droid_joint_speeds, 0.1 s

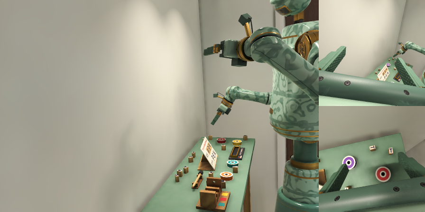R joints -12 26 8 118 43 -83 41, 398 -391 147, 57 -10 -81, -19 -98 -1, 110. L joints -2 55 42 112 -74 89 -82, 363 365 549, 48 -88 -7, -87 -45 -20, 110. Torso joints 485. Base. Camera 405 1299 553, 19 -97 -17, -98 -18 -9

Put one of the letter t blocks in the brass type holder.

[-0.01, 0.01, 0.01, 0.00, 0.01, 0.02, -0.01, 0.00, 0.00, 0.00, 0.01, 0.03, 0.00, -0.01, 0.02, 0.00, 0.000, 0.044, -0.013, 0.09]
